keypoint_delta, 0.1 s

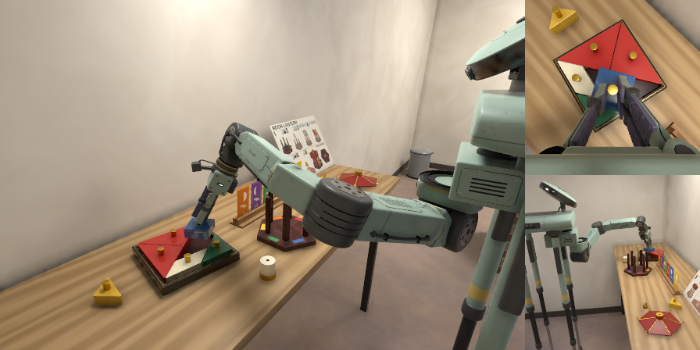R -172 389 740, -47 88 -7, -14 1 99, 16. Base. Camera 517, 0 34 94, 100 0 0

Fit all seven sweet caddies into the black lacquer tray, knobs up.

R493505516500500503500500491 B500500500
